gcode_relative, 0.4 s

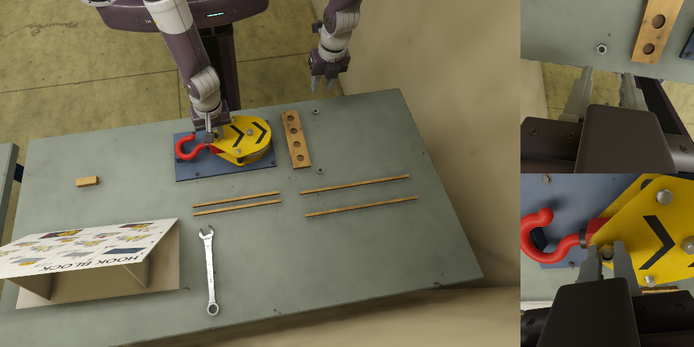R 364 20 102, 0 -1 -100, -12 99 -1, 18. L 280 347 149, 1 0 -100, -2 -100 0, 35. Base. Camera 812 81 816, -39 6 -92, 16 99 0

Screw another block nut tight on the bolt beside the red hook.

T1 G91 G1 X-0.4 Y-0.5 Z-0.7 A0.0 B-0.1 C-36.6 S0.0
